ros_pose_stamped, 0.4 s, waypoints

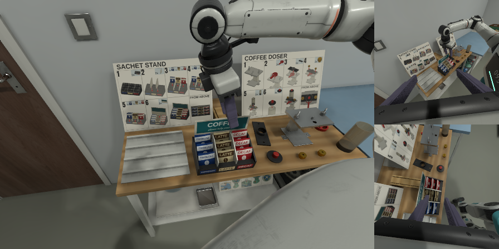R 378 -343 251, -12 -32 -94, -92 40 -1, 50. L 332 83 463, 34 -78 -53, -90 -43 7, 128. Base. Camera 139 -44 571, 60 -39 -70, -54 -84 0
right_pose: {position: {x: 0.3782, y: -0.3434, z: 0.2514}, orientation: {x: 0.538, y: -0.825, z: 0.100, w: 0.141}}
right_gripper: {position: 0.0499}
left_pose: {position: {x: 0.3323, y: 0.0826, z: 0.4626}, orientation: {x: 0.750, y: -0.451, z: 0.393, w: 0.281}}
left_gripper: {position: 0.1280}
base: {forward: 0.0000, left: 0.0000, turn_left: 0.000}

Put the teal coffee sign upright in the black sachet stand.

right_pose: {position: {x: 0.3649, y: -0.3383, z: 0.2584}, orientation: {x: 0.537, y: -0.825, z: 0.096, w: 0.144}}
left_pose: {position: {x: 0.3326, y: 0.0825, z: 0.4625}, orientation: {x: 0.750, y: -0.451, z: 0.393, w: 0.281}}
